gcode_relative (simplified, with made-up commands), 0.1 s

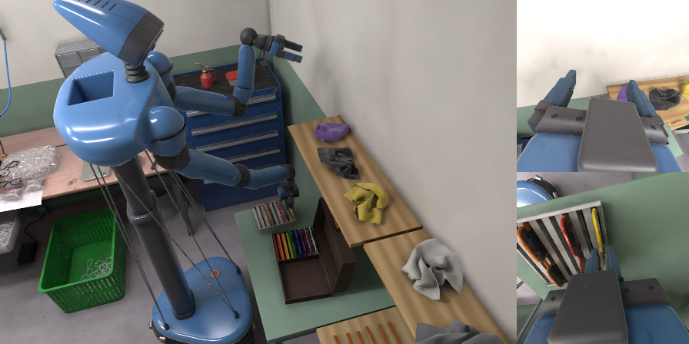R 534 33 55, 0 0 -100, 100 -2 0, 14. L 676 234 743, 87 -32 -37, -35 -94 0, 94. Base. Camera 167 -1257 1463, 13 74 -66, 96 -26 -9

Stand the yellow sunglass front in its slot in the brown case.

T1 G91 G1 X0.0 Y-0.1 Z-2.7
